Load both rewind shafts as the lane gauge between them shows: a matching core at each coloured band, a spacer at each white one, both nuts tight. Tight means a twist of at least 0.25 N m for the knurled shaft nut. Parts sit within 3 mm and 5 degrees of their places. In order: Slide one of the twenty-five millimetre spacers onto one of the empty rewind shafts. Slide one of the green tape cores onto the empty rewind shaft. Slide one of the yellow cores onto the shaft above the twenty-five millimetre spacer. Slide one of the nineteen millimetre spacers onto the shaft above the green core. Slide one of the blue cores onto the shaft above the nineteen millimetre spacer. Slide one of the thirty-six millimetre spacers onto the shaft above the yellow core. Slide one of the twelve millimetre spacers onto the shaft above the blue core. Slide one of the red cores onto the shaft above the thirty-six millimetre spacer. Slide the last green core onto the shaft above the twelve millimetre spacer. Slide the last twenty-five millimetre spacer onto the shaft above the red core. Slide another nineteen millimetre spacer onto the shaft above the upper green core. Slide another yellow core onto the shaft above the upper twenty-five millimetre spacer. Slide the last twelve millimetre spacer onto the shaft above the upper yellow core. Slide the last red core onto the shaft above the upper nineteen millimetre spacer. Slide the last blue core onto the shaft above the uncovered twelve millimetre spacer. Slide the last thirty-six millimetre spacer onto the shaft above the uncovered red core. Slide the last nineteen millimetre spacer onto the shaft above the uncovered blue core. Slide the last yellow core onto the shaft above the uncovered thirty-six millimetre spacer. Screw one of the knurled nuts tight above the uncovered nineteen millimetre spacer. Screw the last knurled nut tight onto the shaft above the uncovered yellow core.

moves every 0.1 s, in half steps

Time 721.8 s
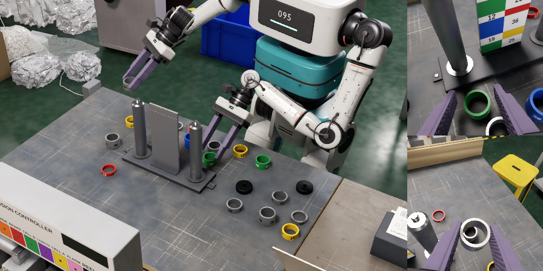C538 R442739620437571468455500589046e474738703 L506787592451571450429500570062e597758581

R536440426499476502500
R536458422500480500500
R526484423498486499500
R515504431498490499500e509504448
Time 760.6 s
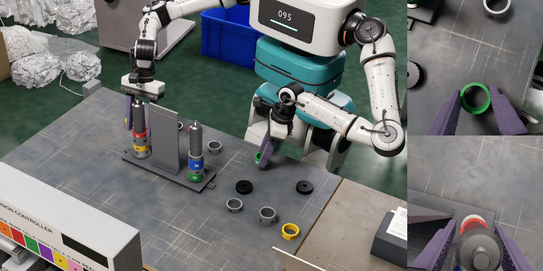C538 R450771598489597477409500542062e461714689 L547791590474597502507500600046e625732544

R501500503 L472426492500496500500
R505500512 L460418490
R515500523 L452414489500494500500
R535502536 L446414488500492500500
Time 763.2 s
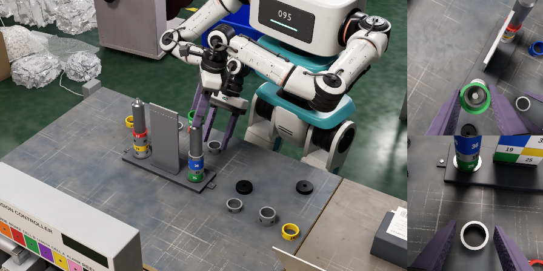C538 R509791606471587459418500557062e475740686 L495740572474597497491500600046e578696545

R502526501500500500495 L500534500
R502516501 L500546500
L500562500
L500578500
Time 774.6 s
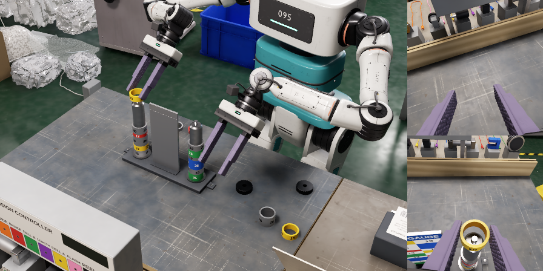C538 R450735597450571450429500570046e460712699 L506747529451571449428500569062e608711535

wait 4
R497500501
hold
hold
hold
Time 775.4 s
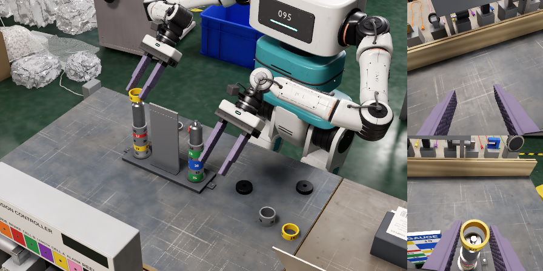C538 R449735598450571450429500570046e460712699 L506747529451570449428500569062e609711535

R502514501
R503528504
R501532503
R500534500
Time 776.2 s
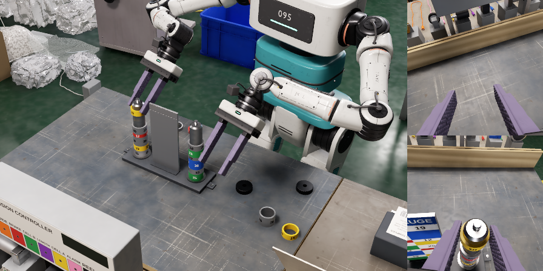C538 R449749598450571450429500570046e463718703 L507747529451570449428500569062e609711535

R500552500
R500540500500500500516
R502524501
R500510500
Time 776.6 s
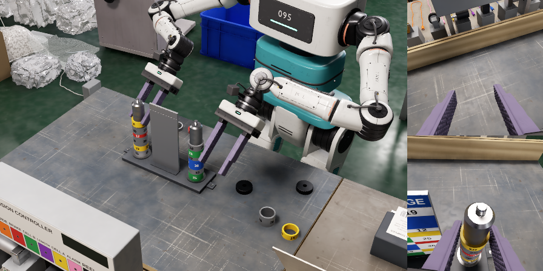C538 R449760598450570450429500570046e464721704 L506747529451570449428500569062e609711535

hold
hold
hold
R501500503
R511500513504504497500
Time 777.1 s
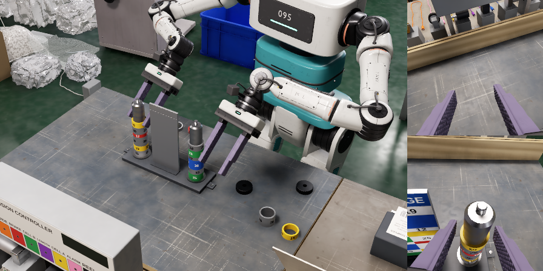C538 R450760598450570450429500570062e464721704 L506747529451570449428500569062e609711535

R523502525505508494500
R534508547510514489500
R540518566515520483500
R529528569517522480500
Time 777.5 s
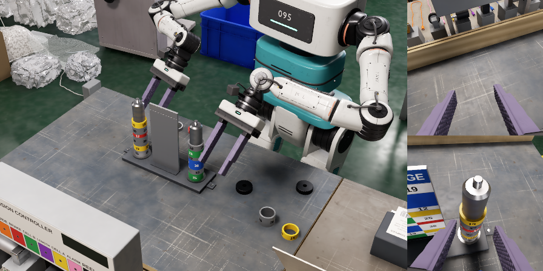C538 R457762608452578460437500577062e464721705 L506747529451570449428500569062e609711535

R515534566516524477500
R509532561515526476500
R509526556515526476500
R512524556516524474500
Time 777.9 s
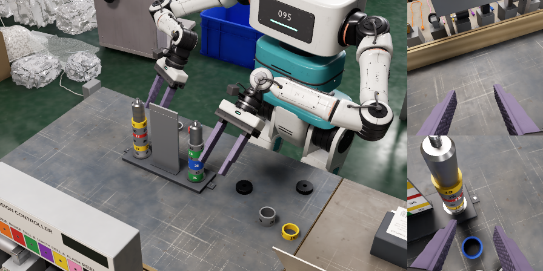C538 R459768620459588476450501587062e465720708 L506747529451570449428500569062e609711535

R516522551514524473500
R523526546511524474500
R531534541509524473500
R537544537509524473500
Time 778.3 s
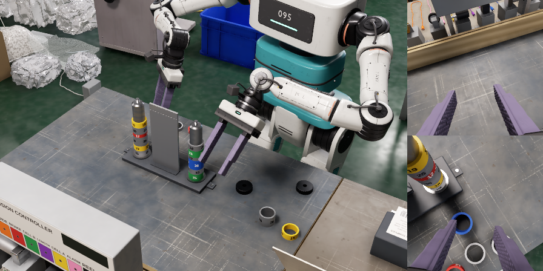C538 R465775632477597492470501595062e465720711 L506747529451570449428500569062e609711535

R541552530507524474500
R545562521506524476500
R546564515505520478500
R536550510502514483500
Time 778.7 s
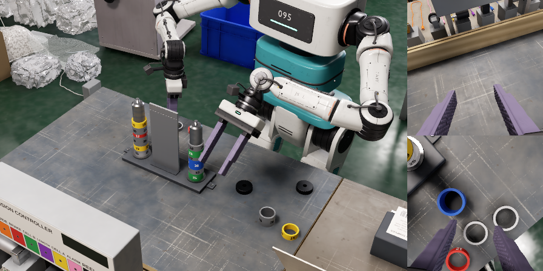C538 R474788638495600499487500599062e468725713 L507747529451570449428500569062e609711535

R522532505500508491500
hold
R502504501501500498500
R500500500
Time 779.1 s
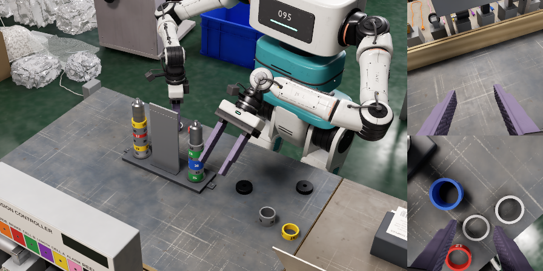C538 R477792639500600500491500600062e469726713 L507747529451570449428500569062e609711535

hold
R498500499 L499500502
R500514500 L500502513500502500500
R499526502500500500495 L500504530500504500500
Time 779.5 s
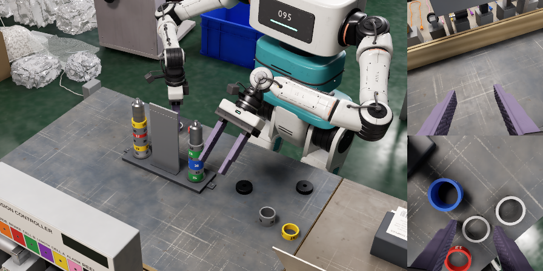C538 R477794639500600500491500600062e469727713 L506747531450570449429500570062e608711535

R499520502 L505512555500510500500
R500508500 L515520575500514500500
R502502501 L528530585500518500500
L534538587501522498500
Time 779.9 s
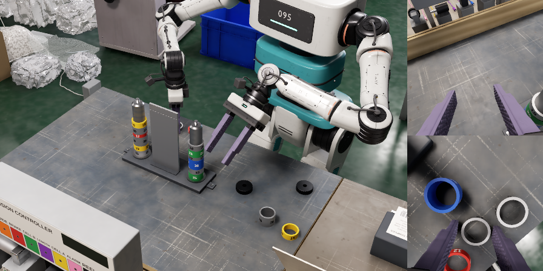C538 R477796639500600500491500600057e470727713 L511752548444570456437500578062e610714536

R500500500500500500495 L526544588501524498500
L516550590501526498500
R500500500500500500495 L504552592501530498500
L491550595500534500500
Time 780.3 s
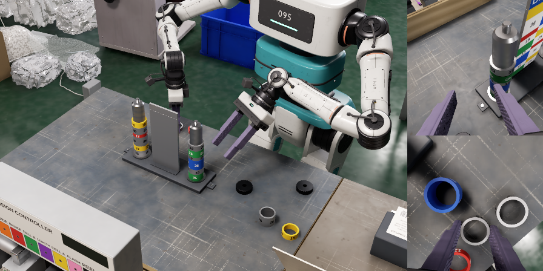C538 R477796639500600500491500600047e470727713 L513763568437571469456500590062e612720538

R500500500500500500495 L482546592500534500500
L476544589501534498500
R498498499 L471542591503536499500
R498492499 L468540592502536501500
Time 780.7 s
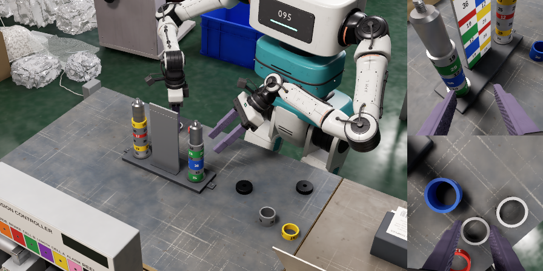C538 R477796639500600500491500600046e470727713 L508773588431571487481500598062e606726542

R498480499500498500495 L468538592500534500500e465526524
R498466499 L467538593500532500500
R493442492500492500500 L466536595502530501500
R487418482500484500500 L467534593502528501500
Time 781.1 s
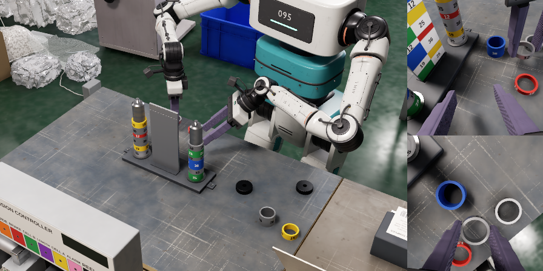C538 R476785637500600500486500599046e468725712 L500781610430571504505500600062e597731548

R481406476500478500500 L467532593500526500500
R475404469500476500500e474464459 L469530594500522500500
R471406465500472500500e468444458 L472528585502518501500
R468408461500468500500e468430454 L477524571502514501500
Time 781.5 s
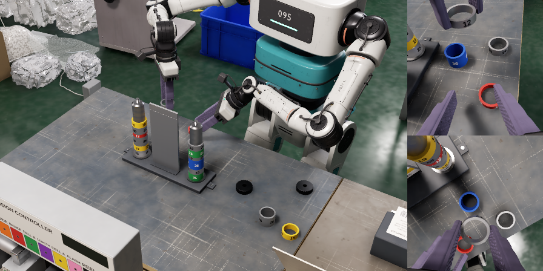C538 R470764630500600500466500594046e462716704 L493788629431571515521500598062e585735557

R467408460500466500500e472422454 L485516551500510500500
R466408457500464500500e478424455 L491510531500506500500
R466410453500466500500e485422451 L495504513
R464416448500470500500e490420450
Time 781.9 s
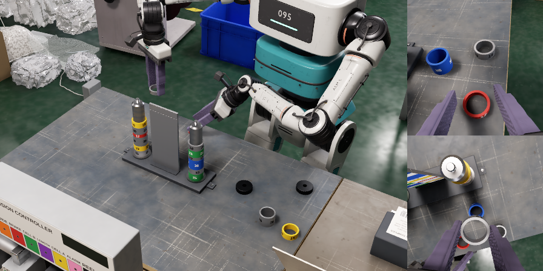C538 R462744620500600501442500582046e457699694 L491790635432571517525500597062e581736562

R461430437497474501500e496422444
R460446425497476501500e505438435 L500500500500502500500
R460474425499482502500e509466430
R464500431499490502500e512490434
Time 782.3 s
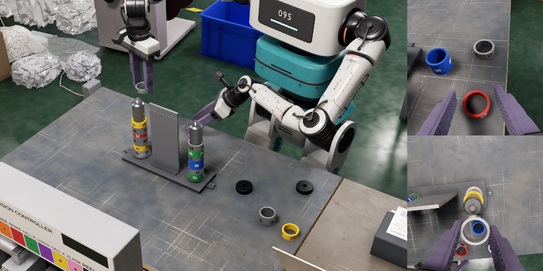C538 R454735605501600501430500572046e458686679 L491790635432571518526500597062e581736562

R473514452e509500457
R484518474498498504500
R494512490
R497506496
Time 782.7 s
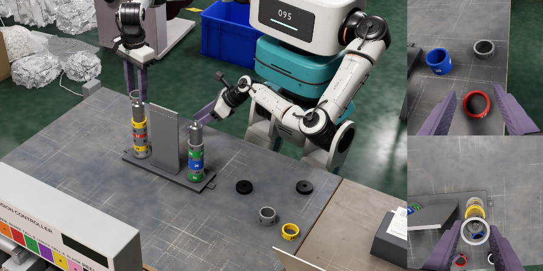C538 R451737599499600500429499570046e459686672 L491790635432571518526500597062e581736562

hold
hold
R501514503 L501514498
R503528504 L501528498500500500495
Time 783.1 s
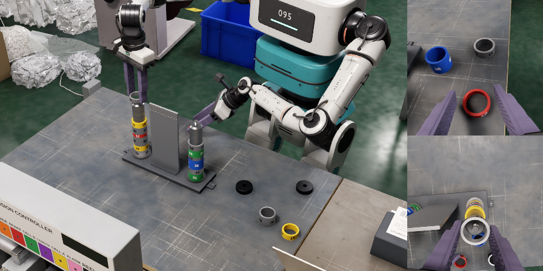C538 R451740600499600500429500571046e459687673 L491792635432571518525500597062e581736562

R502532501501500498500 L500522500
R500532500 L500508500
R500546500
R500558500
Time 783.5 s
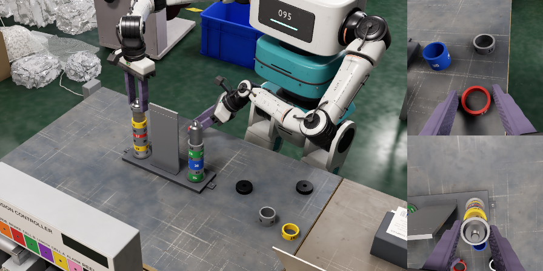C538 R451749600500600500429500570046e459691673 L491794635432571518526500597057e582737563

R500556500 L500500500500500500495
R500546500500500500517
R500528500 L500500500500500500495
R500512500
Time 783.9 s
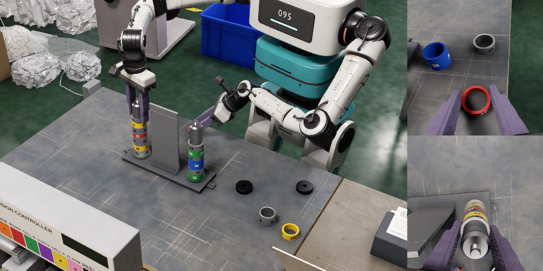C538 R451757599500600500429500570046e459695674 L491794635432571518525500597047e582737563

R500502500 L500500500500500500495
hold
L500496500
R502500501 L500492500
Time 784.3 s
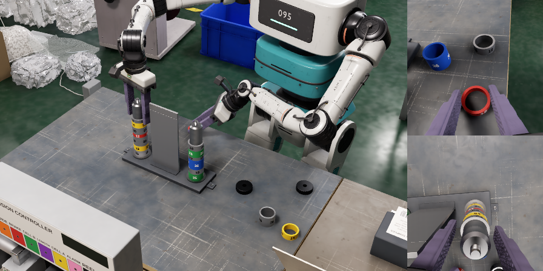C538 R451758600500600500429500570063e459696674 L491794635432571518526500597046e582737563

R507502508496498503500 L501482498500500500495
R515504519495496504500 L501470494
R525512534491492509500 L501448480500496500500
R535522545485488512500 L501426467500494500504
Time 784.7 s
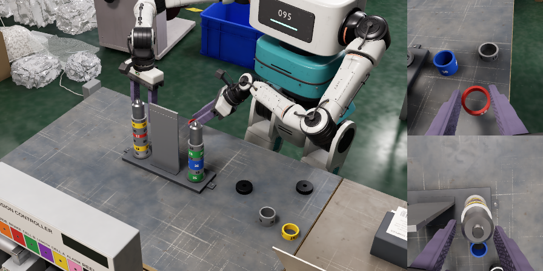C538 R455760605494600494426500567063e458697681 L492785632431571517524500597046e581734560

R532530551481484515500 L502416456500492500500e503464463
R526536545481482515500e500508590 L503416447500490500500e508462463
R523540539481482515500 L503418438500488500500e510458463
R518540534478482516500 L503418434500486500500
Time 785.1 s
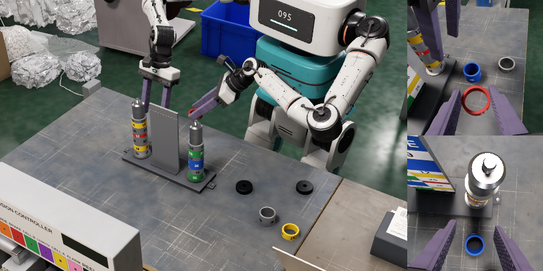C538 R461768615484596477417499556063e458699702 L492766619430571511516500599046e583725552

R516548531477482513500 L502420436500484500500
R513554527477482513500 L499418436498482499500
R509558525478484511500 L497418436498482499500
R509554522482486509500 L497420433500482500500
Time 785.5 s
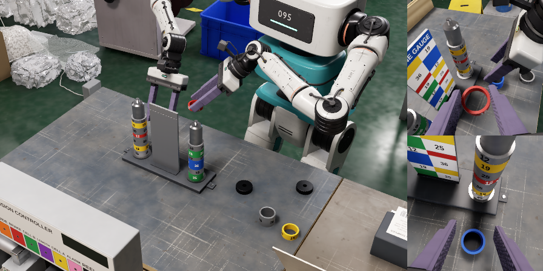C538 R463780621479589459411500545063e462703719 L492747605429571502503500600046e584714545

R508540515488490505500 L498424429500484500500
R504526509495494502500 L499432423500486500500
R500512504497498501500 L501448415500488500500e538474475
R499504502 L504464410500490500500
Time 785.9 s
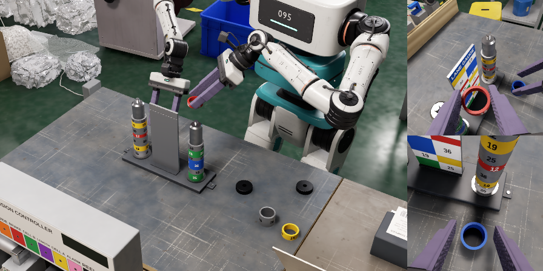C538 R464785623479586454409500542063e465703724 L493734587430571495492500600046e590705540

L505488412
L504508423499498502500
L503516447
L501516471
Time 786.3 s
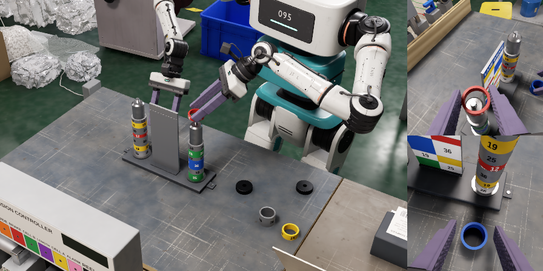C538 R464785623479586454409500542063e465703724 L494734573429570494491500600046e601705536

L501510489
hold
L500500500
hold
R500504500 L500502500
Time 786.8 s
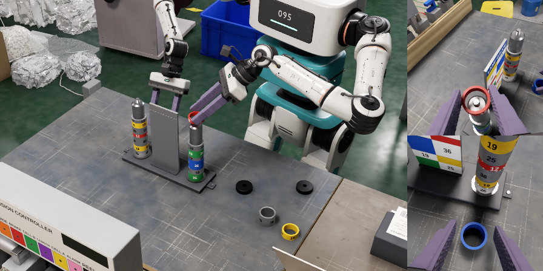C538 R464785623479586454409500542063e465703724 L494736572429570494491500600046e602705535

R502522501 L498512499
R502540501 L498526499
R499544502 L498532499
R499536502500500500495 L500534500
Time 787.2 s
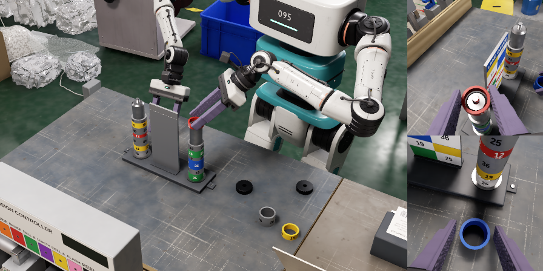C538 R464793623479587455409500542063e465706722 L493741572429570494491500600046e603708536

R502520501 L500544500
R500506500 L500558500
R500502500 L500556500
R500500500500500500495 L500546500500500500516
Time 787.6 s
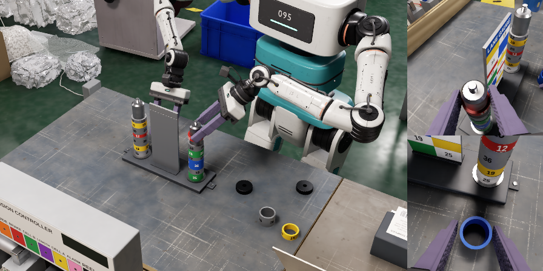C538 R465795623479586454409500542058e465707722 L493751571429570493491500600046e605714537

R500500500 L500530500
R500500500500500500495 L500512500
hold
R500498500500500500495
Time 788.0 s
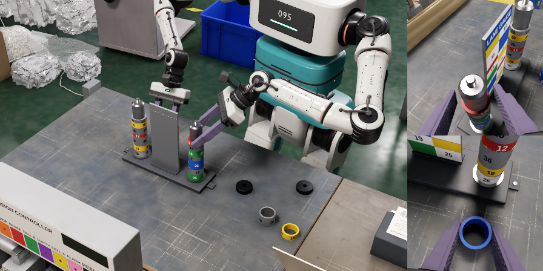C538 R465795623479586454409500542048e465707722 L493756572429570494491500600062e605716537

R498486499 L500500500
R493470496 L502500501
R487446491 L515500501
R481422488500502500495 L532504499
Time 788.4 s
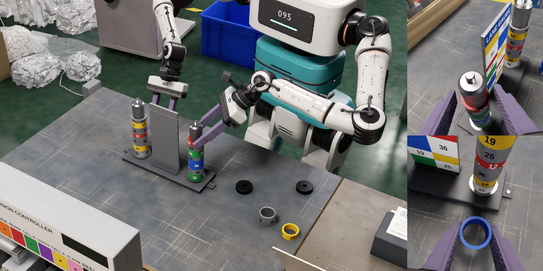C538 R462785621479586454409500542046e464705723 L496756572429570494491500600062e606716537

R479408489500506500500 L557514494
R479402489500510500504 L578524484
R485400490500514500500 L581538466500496500500
R490400493502514501500 L575546447500492500500
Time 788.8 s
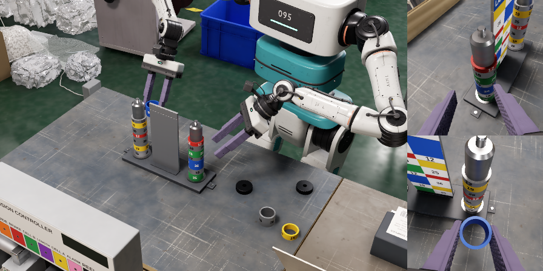C538 R459766619476586456412500548046e464699723 L510761567429570492489500599062e623716536

R497400494502502501500 L571548433501486498500
R500400491500490500500 L568544425501480498500
R498404478500486500500e490468484 L567538420501476498500
R493410462500488500500e484472465 L567534415498472499500
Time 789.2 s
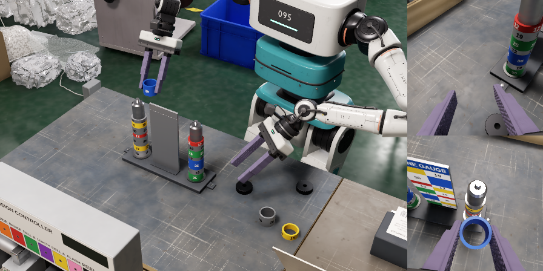C538 R458741616478586455410500544046e462693721 L527772549432571481473500596062e642714538

R485428447500492500500 L566532412498472499500
R476454438 L565532419500476500500
R470482437 L559538429500484500500
R471504442 L550542443500490500500
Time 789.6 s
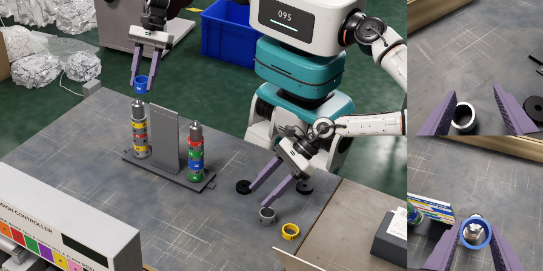C538 R453733602479587455409500542046e458690707 L541780532436571471458500591062e655710542

R479516458 L534536461
R486516475 L519526481
R493510492 L508514493
R498504499
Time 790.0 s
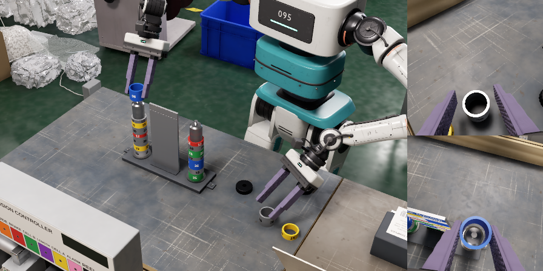C538 R450736598479587455409500542046e457691702 L545784528436571470457500590062e658710543

hold
hold
R500514500 L502520501
R500528500 L502540501
R498532499 L500544500
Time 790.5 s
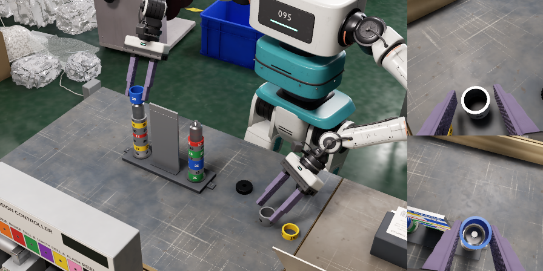C538 R450739598479587455409500542046e457693702 L545789528436571470457500590062e657712544

R500532500 L500534500499500502495
R500538500 L501520498
R500544500 L500508500500500500500
R500542500
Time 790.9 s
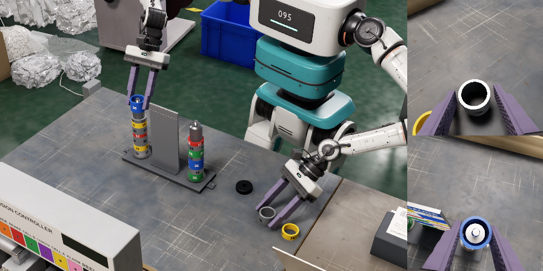C538 R450747598479587455409500542046e458696703 L545794528436570470457500590062e657714544

R500536500500500500517
R500522500
R500510500
L500500500500500500495
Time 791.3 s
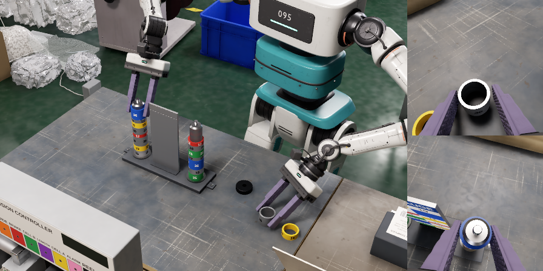C538 R450753598479587455409500542048e458698703 L545794528436570470457500590057e657714544

L500498500
L497486501500500500495
R501500503 L493468505
R505502512500504500500 L479446514500500500495
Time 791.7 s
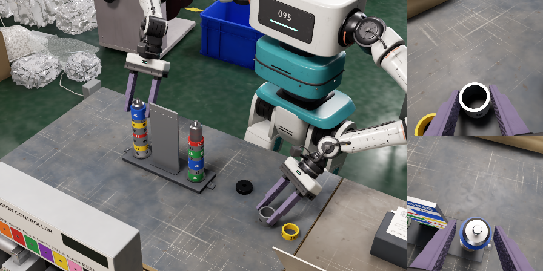C538 R450753598479587455409500542063e458698703 L545790528436570470457500590048e657713544

R511504526501510498500 L465428524
R520512549504518497500 L451422533500500500495
R527522566506524497500 L442424538
R526532567507528495500 L437426539500498500495
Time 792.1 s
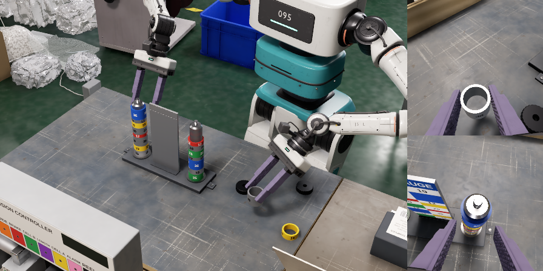C538 R454755608475588460415500553063e459698709 L534774535436570470457500590046e650712540

R521538563507532495500 L436428541
R516542556508534493500 L436426541
R511540548508534493500e501502503 L439424543
R508538545508532493500 L444420543
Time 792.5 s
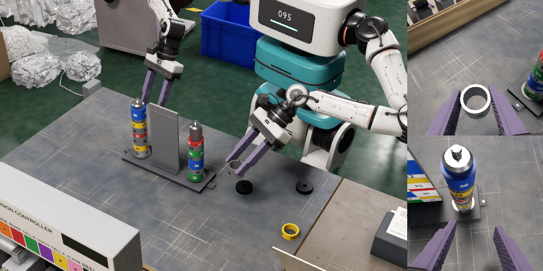C538 R458764620470591472432500573063e460699712 L520757544436571469456500590046e632714536

R506534541505532494500 L449418541
R504532545506534492500 L453418543500502500500
R503528547506534492500 L454420546
R504530549504532493500 L448432556
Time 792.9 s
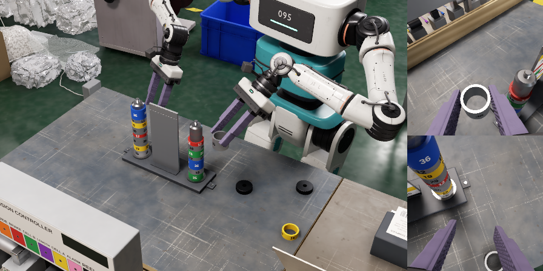C538 R459771630470594484453500588063e461701714 L510739554436571470457500590046e613709534

R507532551503532495500 L442450564
R515538553504534493500 L439478565
R520546553502534492500 L445500557
R521552551501530494500 L462512539
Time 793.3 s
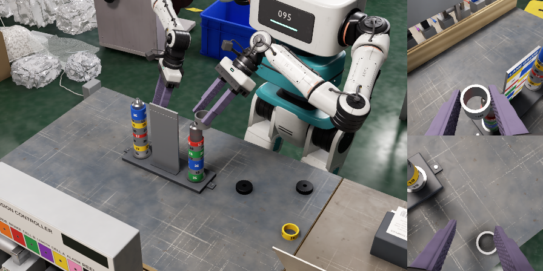C538 R462780642471596493477500597063e462703719 L498733566438571467455502589046e592706539

R519554546501524494500 L471516539
R509544534501516494500 L477518540
R502530522500510496500 L480518542
R499514511
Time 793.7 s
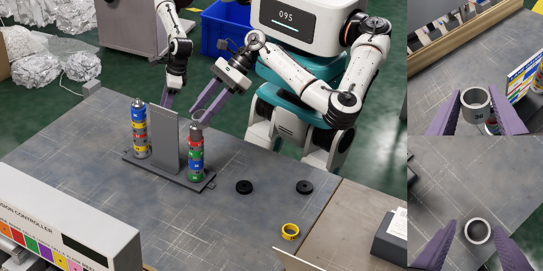C538 R465789649474597497490500600063e464705722 L496733566439570463453506588047e588705540

hold
R497502501500500500500
L483516541
R497502501
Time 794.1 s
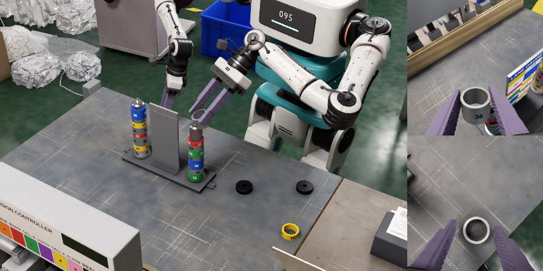C538 R465789649474596498491500600063e464705721 L496733566439570463453506588047e588705540

hold
hold
R495504504
R494504503
hold
